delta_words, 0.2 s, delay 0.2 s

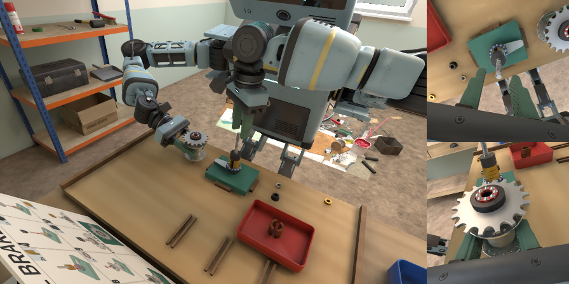R -25 431 554, 81 34 -48, -51 0 -86, 40. L 89 309 489, 0 100 1, -38 0 93, 36. Base. Camera 495, 4 59 81, 100 -6 0

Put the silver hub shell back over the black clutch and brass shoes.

R right 15 up 73 near 8 tipaway 0 close 40 L right 24 up 21 near 16 ccw 10 B500500500
